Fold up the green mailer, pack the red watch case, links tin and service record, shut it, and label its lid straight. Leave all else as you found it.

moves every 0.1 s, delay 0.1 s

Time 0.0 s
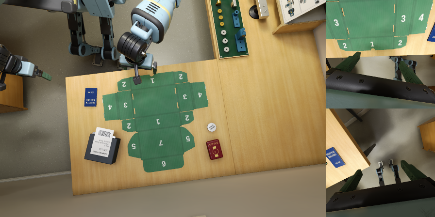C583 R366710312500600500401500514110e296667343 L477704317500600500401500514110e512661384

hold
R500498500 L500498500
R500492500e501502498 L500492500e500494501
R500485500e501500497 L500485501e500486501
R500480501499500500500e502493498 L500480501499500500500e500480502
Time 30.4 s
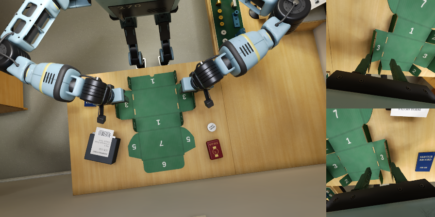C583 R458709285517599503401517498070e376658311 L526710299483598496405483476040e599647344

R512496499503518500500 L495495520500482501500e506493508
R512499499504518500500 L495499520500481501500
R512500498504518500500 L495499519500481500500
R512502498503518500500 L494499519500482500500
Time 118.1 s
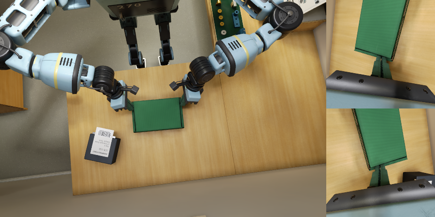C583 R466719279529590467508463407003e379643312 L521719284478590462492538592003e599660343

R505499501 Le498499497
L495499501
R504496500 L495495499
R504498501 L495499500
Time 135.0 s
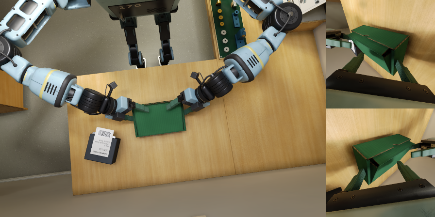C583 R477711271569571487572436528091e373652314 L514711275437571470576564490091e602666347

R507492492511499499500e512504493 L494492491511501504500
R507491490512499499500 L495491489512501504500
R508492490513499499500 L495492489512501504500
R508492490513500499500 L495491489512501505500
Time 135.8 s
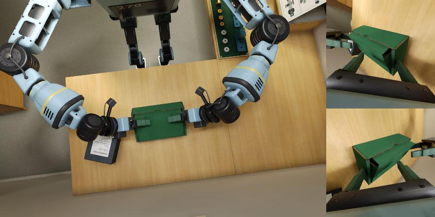C583 R478706260565574516575434502091e387656307 L515706264433575499573566516091e589665334

R508495489513500499500e527513491 L495496488513501505500
R508495489513500499500e529516492 L495496488512500504500
R508497489512500498500e532516492 L495497488511500504500
R508496490511500498500e533512494 L495497489510500504500
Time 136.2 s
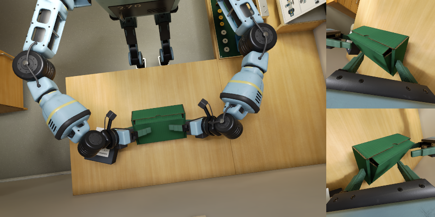C583 R479705255564572527576436492091e399661303 L516706259432573510572564527090e577665327

R507498493510500498500e532510495 L494498492509500504500
R507498497506500498500 L494497496506500504500
hold
L493498501
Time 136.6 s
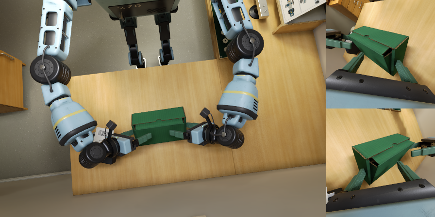C583 R479706252563570533577438486091e408663302 L516706257431570516571562532090e569665324

hold
hold
R506498508495500496500 L493498506494500502500
R505498514489500495500 L492497512488500501500
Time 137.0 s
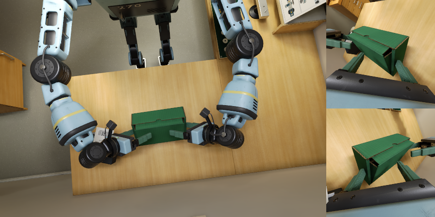C583 R479706253563571531577437488091e404663303 L516706257431571514571563530091e572666325

R504498519486500495500 L491497517485500501500
R504499520485500495500 L491498518484500500500
R504500520484500495500 L492500518484501500500
R504501519484500495500e468497511 L492501518484501501500e528498520
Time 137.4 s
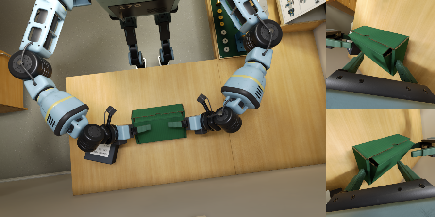C583 R478707261566575512575434506091e387662307 L515707265434575495574566512091e588665334

R504502519485500495500e472496511 L491503519484500501500
R504503519485499495500 L491504518485500500500
R504504518485499495500 L492504516485501500500
R504503516486499495500 L492504514486501501500
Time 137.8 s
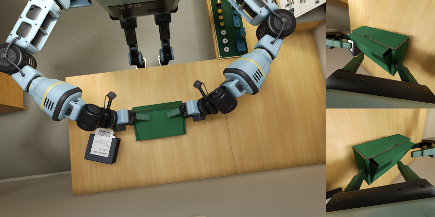C583 R477710268568573495572434521091e376661312 L514710272436574478576565497091e598664342

R504504515488499496500 L492505513487501501500
R505504514489499496500 L492505512488501501500
R505505512490500496500 L493505511489501501500
R505505511491499496500e492498505 L492504510490501501500
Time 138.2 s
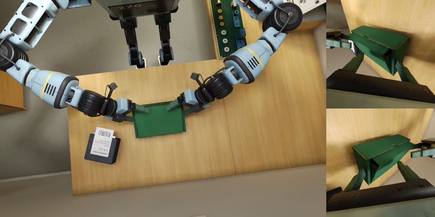C583 R477712272569571484571437530091e370661315 L514712276437571467577563487091e603665347

R505504510491499496500 L493505508491501501500
R505503509492499496500 L493504507492501502500
R505505509493499497500 L493505507493501502500
R505505508493498497500 L493505507493501502500
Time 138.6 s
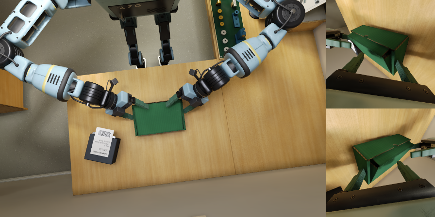C583 R476715274570567475571440538091e368660317 L513715279438567459578559480091e606666351

R505505508494498496500 L493506506493502502500
R505505507495498496500 L493506506495502501500
R506503505 L493503504497501502500
L493501502
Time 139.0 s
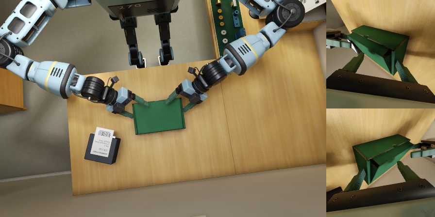C583 R476717276571564470569442543091e366663318 L513717281439564453578557475091e607668353

hold
hold
R499499502500499498460 L501499502500502502460
R490497501501499497460e491494506 L508497503501501502460e505494507
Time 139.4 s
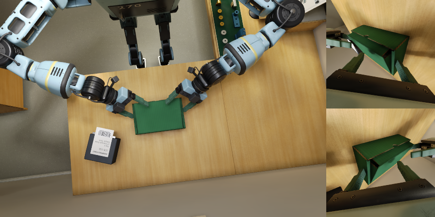C583 R475717276571564470570443543081e365663318 L514717281439564453578557475082e608668353

R484490502506503495466 L508491502504496503460
R480484503511508494500 L504486501508491503464
R478482504514511494500 L502486500510488502500
R478484503514512496500 L503490500511486501500
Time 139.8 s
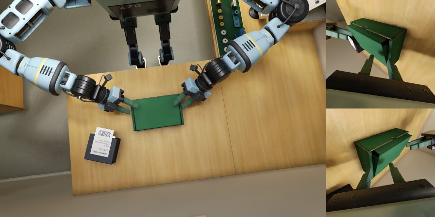C583 R465710277573562471569432524047e358660324 L517712281443567453579561493031e609665354

R484491504514511501500 L503492500512486501500
R492498506513510506500 L503492500512486502500
R495501506512511509500 L502492499512486502500
R494502505511512509500 L501492499512486501500
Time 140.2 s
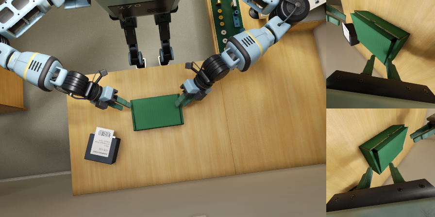C583 R462709279564572472575434503047e357656326 L518709281451574454576562518031e607662352

R492502504510514509500 L499492499511486501500e492488490
R490502502508515509500 L496493500512486501500
R490502501506515509500 L494495499512485501500
R490502499505516508500e509489494 L493497498511485501500
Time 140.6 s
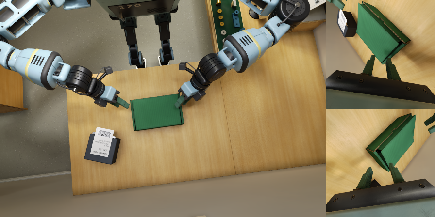C583 R458710281547583470581446478047e360652323 L517706281460581457569557544031e603658347

R490502498504517507500e509490494 L492499499511486501500
R489502497502517507500e507491495 L491500499512486501500
R488502496501518506500 L491500499512486501500
R488501494499518505500 L491499499511486501500
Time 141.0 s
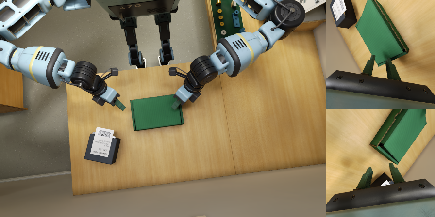C583 R452711279527588462576456452047e363648321 L513706280469588465554547570031e596655341

R488502494498518504500 L491501499511486501500
R489502493496518503500 L491502499511486501500
R489502492495518502500 L492503499512486501500
R490502492494518502500 L492503499512486502500
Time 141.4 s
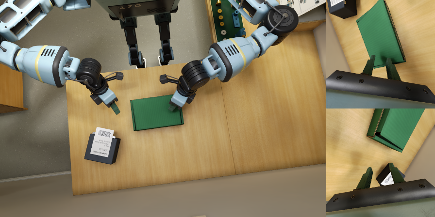C583 R448712276514587452564456438047e366648319 L510706280474593473539536585031e590654335

R491502491493518501500 L493504499511486502500
R492502491492517499500 L494507499511486501500
R492502491491516498500e507503495 L494509499511487501500
R492502491490516497500e507503495 L494510500510488501500
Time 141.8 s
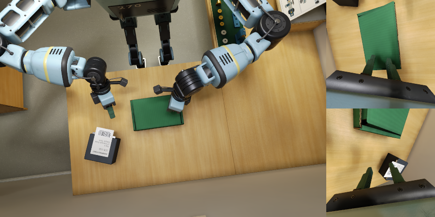C583 R444712272500580441547447429047e369650316 L507709279476596483519521596031e584655331

R493502491489515496500 L497507500506492500500
R495503492489514496500
R496501492488514495500
R496502492487513494500
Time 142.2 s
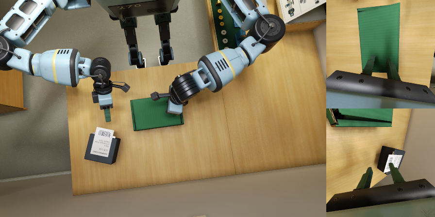C583 R441713268490568427525431432047e372653314 L506711279478597487512516598031e582655330

R496502492487512493500
R497502493487511492500
R498502494487510491500
R499502494487509491500
